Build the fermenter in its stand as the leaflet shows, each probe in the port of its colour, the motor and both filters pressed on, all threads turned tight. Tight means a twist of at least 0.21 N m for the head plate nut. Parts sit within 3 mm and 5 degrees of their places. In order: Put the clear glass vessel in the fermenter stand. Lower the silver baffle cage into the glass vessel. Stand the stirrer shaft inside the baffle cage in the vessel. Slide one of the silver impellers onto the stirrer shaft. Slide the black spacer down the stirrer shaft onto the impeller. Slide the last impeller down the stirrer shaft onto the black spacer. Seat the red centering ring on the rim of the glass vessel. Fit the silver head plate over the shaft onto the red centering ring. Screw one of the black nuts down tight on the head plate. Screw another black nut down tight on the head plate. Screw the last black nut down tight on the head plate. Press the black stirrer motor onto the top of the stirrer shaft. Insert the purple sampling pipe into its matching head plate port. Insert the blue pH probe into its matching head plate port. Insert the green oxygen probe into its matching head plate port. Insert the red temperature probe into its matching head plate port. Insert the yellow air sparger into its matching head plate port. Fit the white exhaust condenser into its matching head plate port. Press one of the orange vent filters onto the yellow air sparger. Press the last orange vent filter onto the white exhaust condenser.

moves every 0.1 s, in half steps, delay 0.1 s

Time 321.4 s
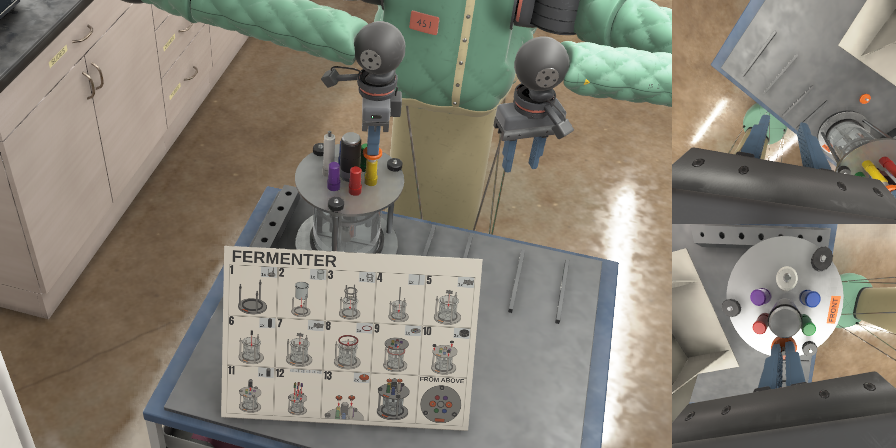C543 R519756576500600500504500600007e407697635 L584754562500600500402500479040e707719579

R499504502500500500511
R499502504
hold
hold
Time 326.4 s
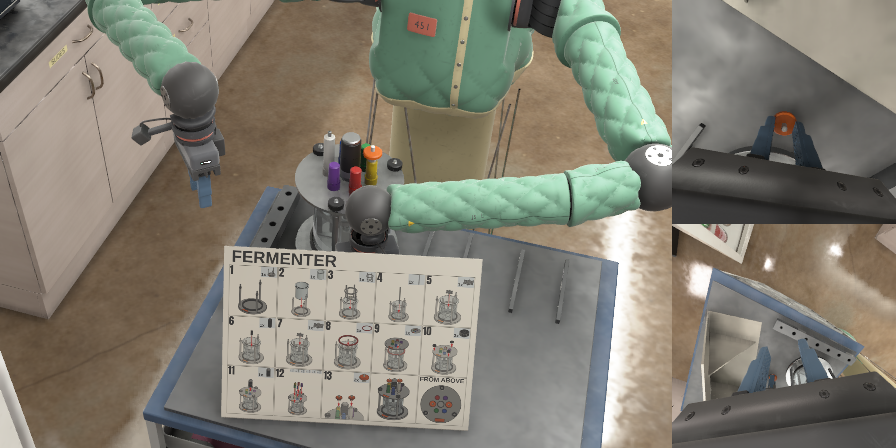C543 R443753539500600500461500592040e391709655 L516815539500600500402500478026e642746551

hold
hold
hold
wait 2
L502478501
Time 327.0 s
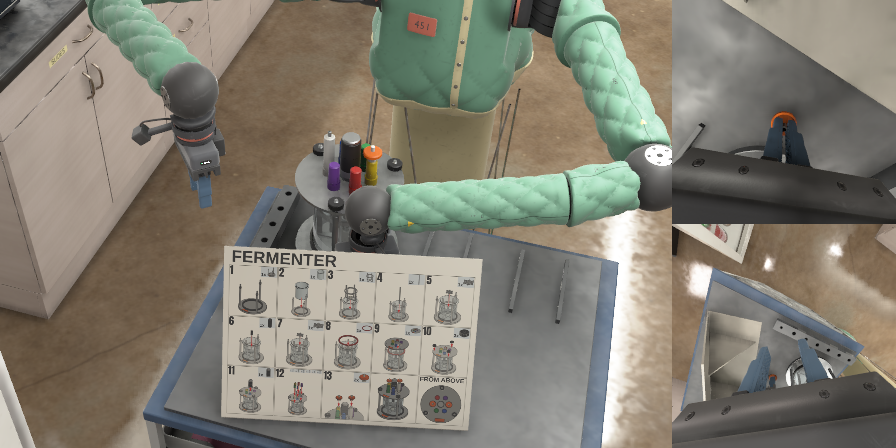C543 R443753539500600500461500592040e391709655 L516815539500600500402500478006e642746551

L502454501
L503426503e493468498
Re508500483 L503408503e493454498
L503394503
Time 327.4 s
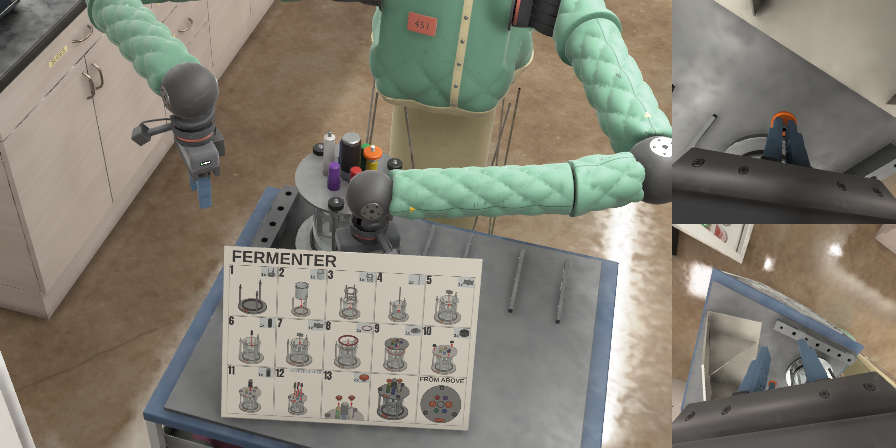C543 R443753539500600500461500592040e391709655 L516804539500600500402500478006e642741551

L502392508
L496388516
L491394529e477450500
L486400541
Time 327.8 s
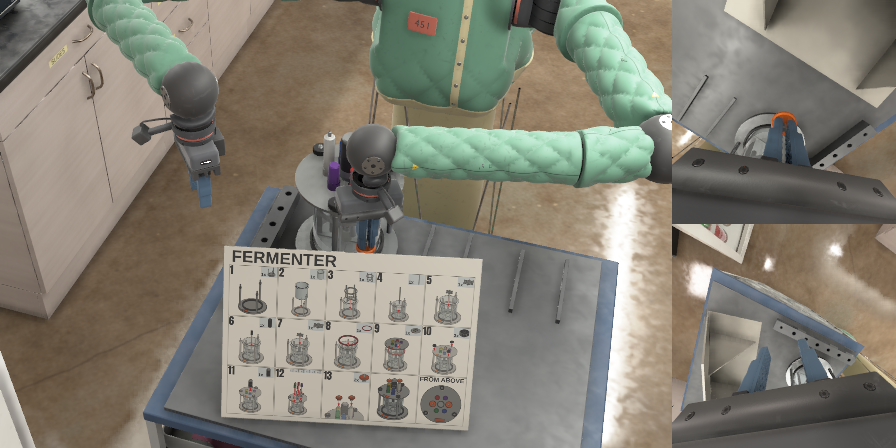C543 R443753539500600500461500592040e391709655 L515781542500600500402500478006e642730551

L480402551
L478410559
L475414564e461456502
L474416569
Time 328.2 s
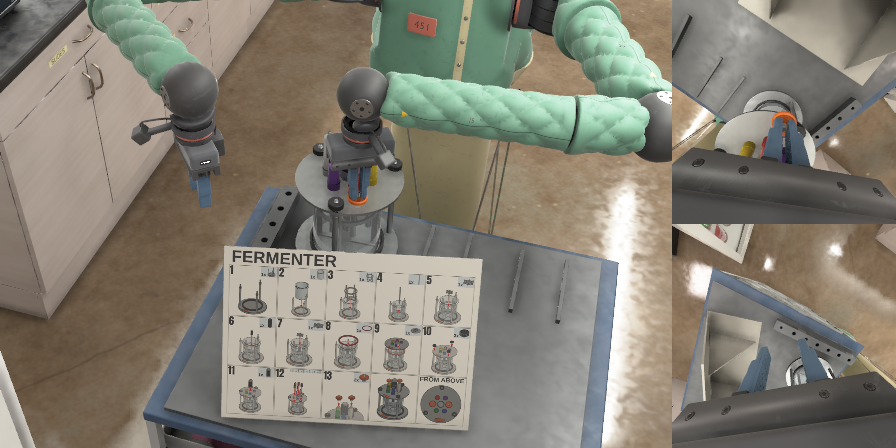C543 R443753539500600500461500592040e391709655 L510760553500600500402500478006e637718552

L473422571
L472424573
L470424576
L470436576e450464507
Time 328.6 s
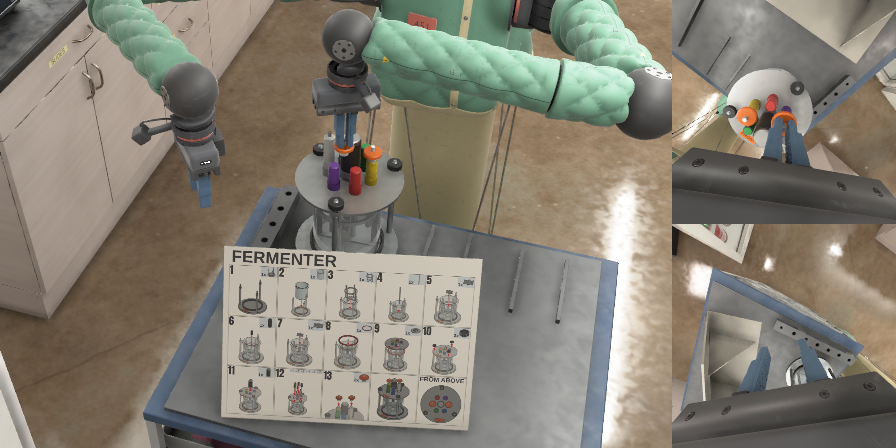C543 R443753539500600500461500592040e391709655 L504743569500600500402500478006e629708553

L473454571e450472507
L484492550e467498500
L493528529e480522495
L501534510
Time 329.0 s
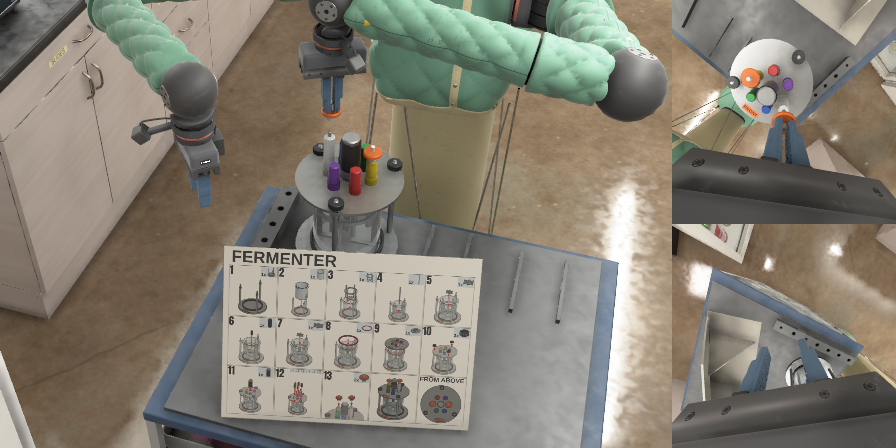C543 R443753539500600500461500592040e391709654 L499738582500600500402500478006e621700555

L502524501
L502510501
hold
L502498506
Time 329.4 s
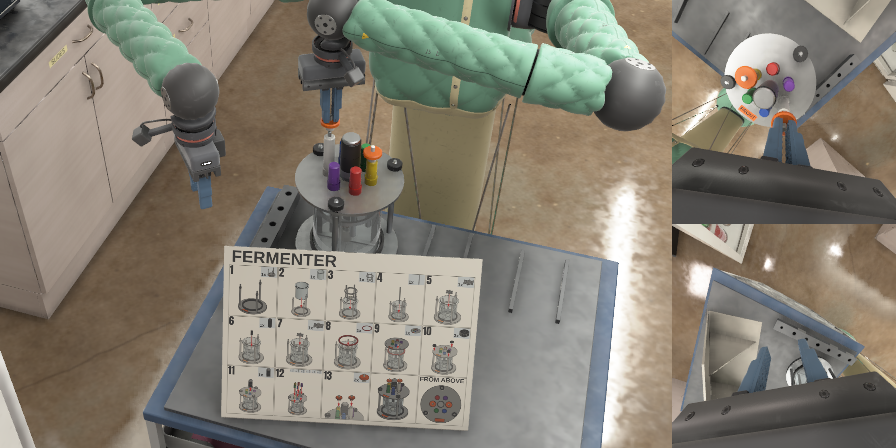C543 R443753539500600500461500592040e391709654 L499743582500600501402500478006e621704554

R503496503 L503498503
hold
hold
hold
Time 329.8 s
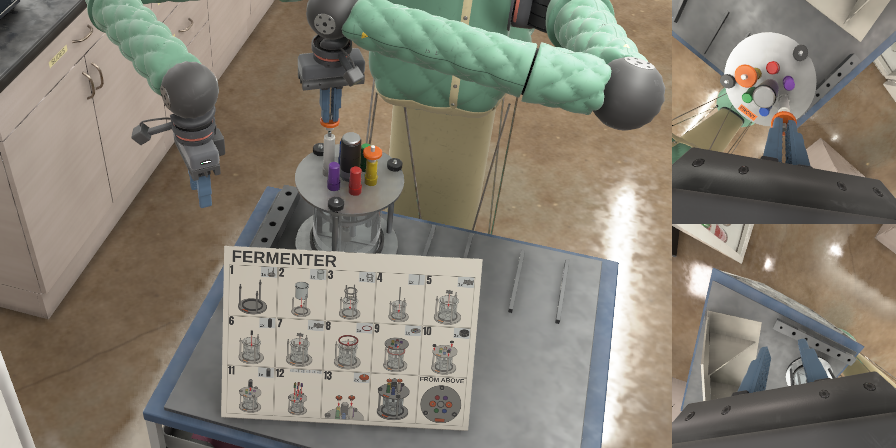C543 R443753539500600500461500592040e391709654 L498743582500600500402500478006e621704554

hold
L502498501
L502502501
L502508501
L502508501
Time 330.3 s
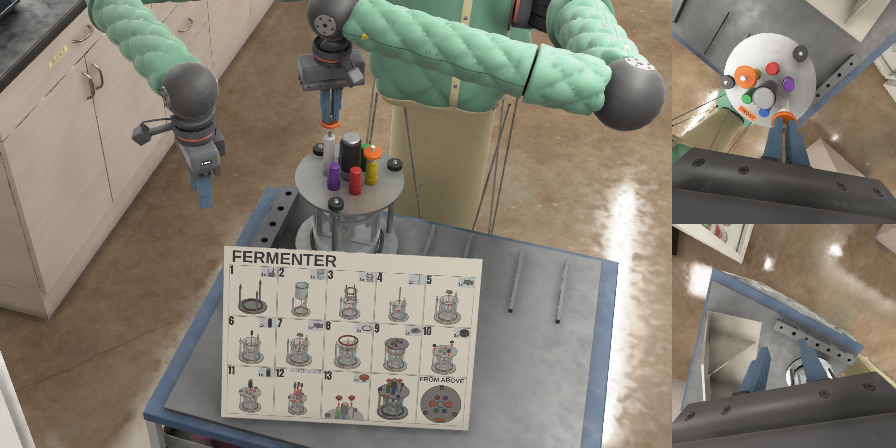C543 R443753539500600500461500592040e391709655 L498743582500600500402500478006e621704554

L504508501
L505508503
L503508503
L503506503
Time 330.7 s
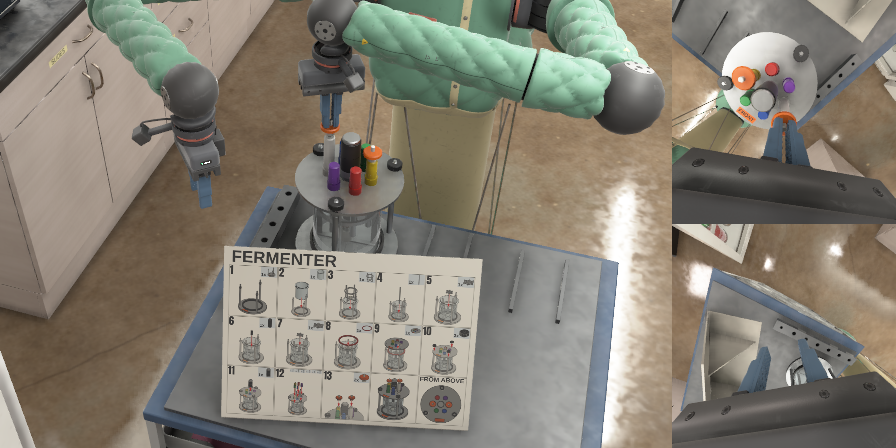C543 R443753539500600500461500592040e391709654 L499746582500600500402500478006e621706554

L502504501
L502502501
L503498503
hold
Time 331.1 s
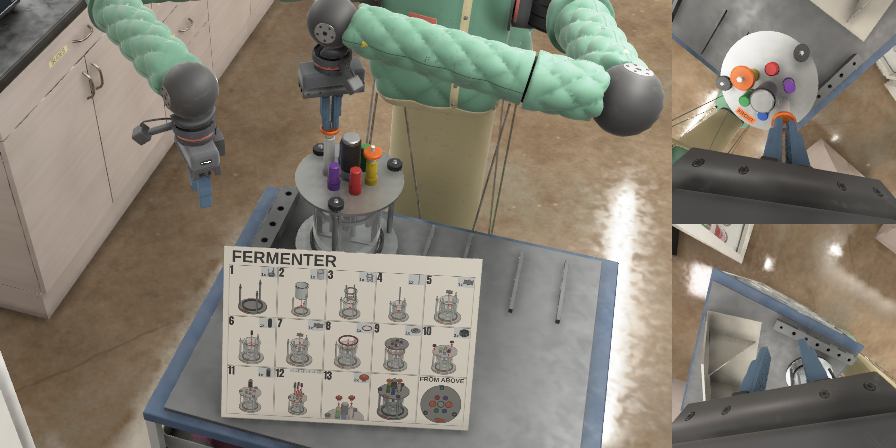C543 R443753539500600500461500592040e391709654 L499747582500600500402500478006e621706553

L502498501
hold
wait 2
L502506501
L502514501
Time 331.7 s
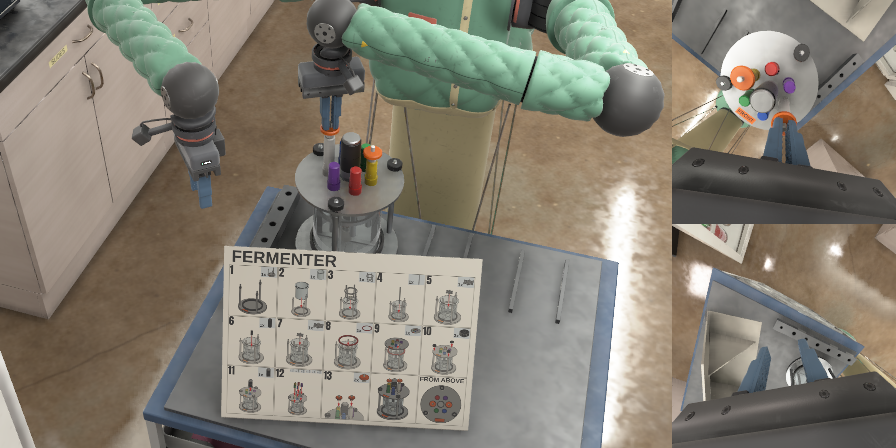C543 R443753539500600500461500592040e391709654 L499747582500600500402500478006e621706553

hold
L502514501
hold
hold
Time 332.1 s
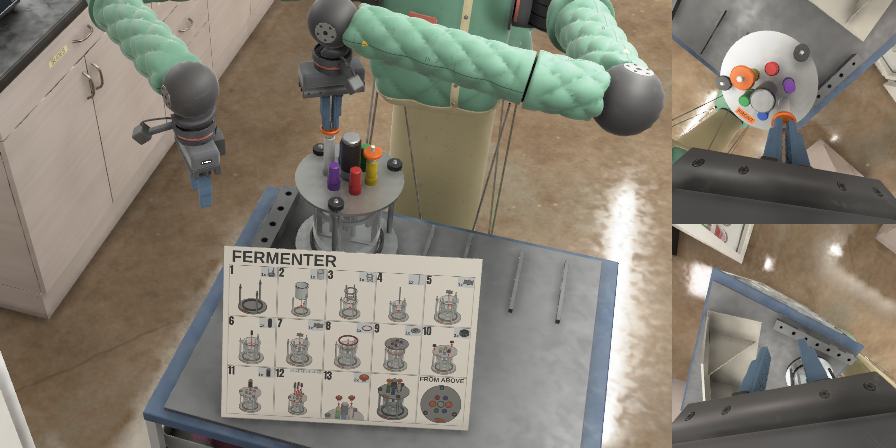C543 R443753539500600500461500592040e391709654 L499747582500600500402500478006e621707553

L502520501
L502524501
L502528501
L502532501
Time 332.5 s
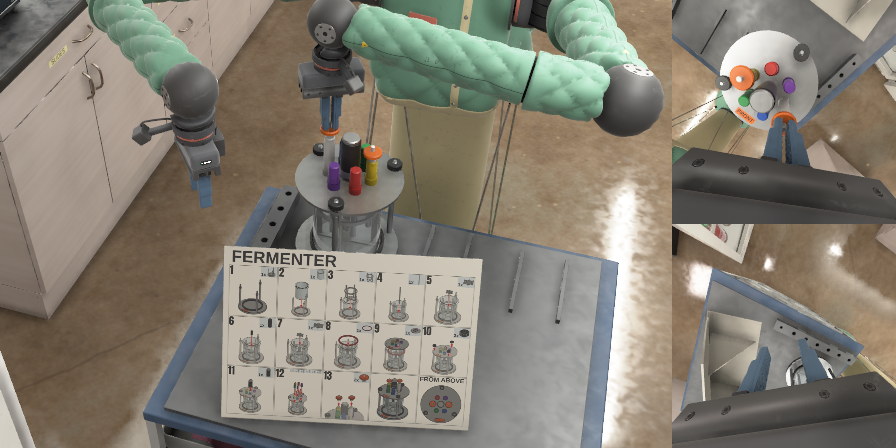C543 R443753539500600500461500592040e391709654 L498747582500600500402500478006e620707553

hold
hold
L502526501
L504518501
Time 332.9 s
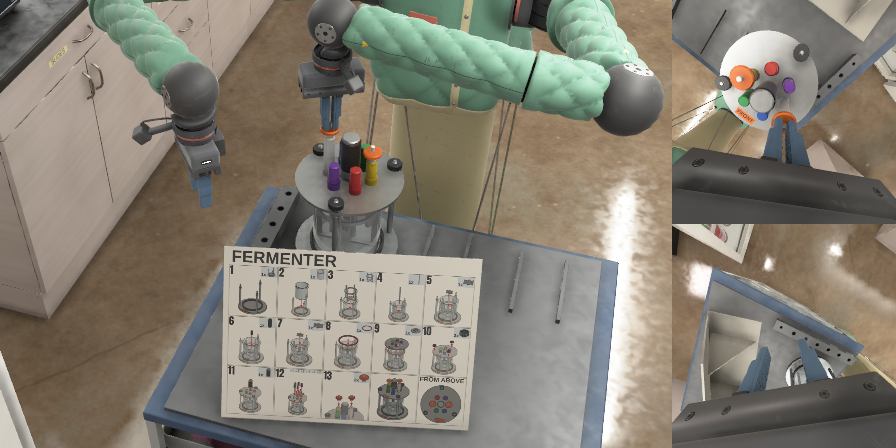C543 R443753539500600500461500592040e391709654 L498747582499600500402499478006e620707553

L504510501
L502504501500500500511
hold
L505502503
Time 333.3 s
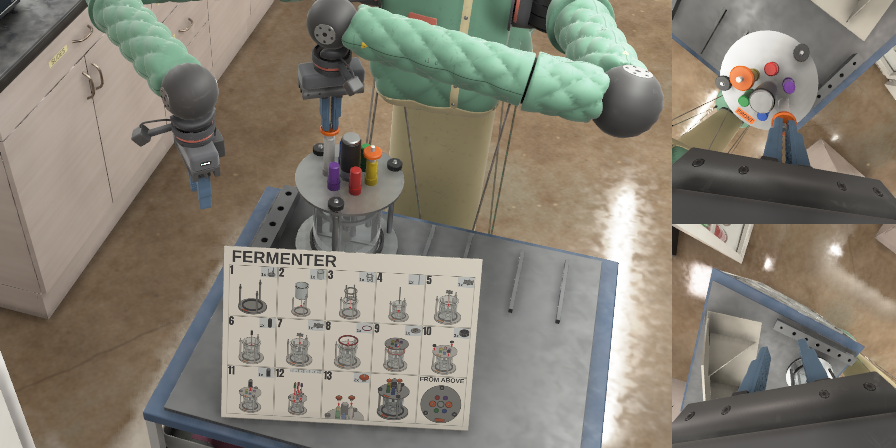C543 R443754539500600500461500592040e391709654 L498747582500600501402500478006e620707553

hold
L503500503
L503486503
L505466503
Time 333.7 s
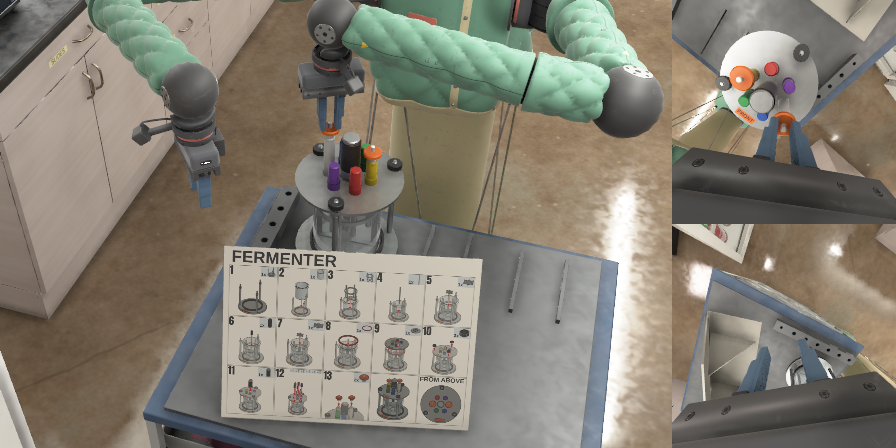C543 R443753539500600500461500592040e391709654 L498747582500600500402500478017e620707553

L511438501e500474506
L522424498500500500508e510468508
L551436491e538482505
L580460483500500500516e566502501
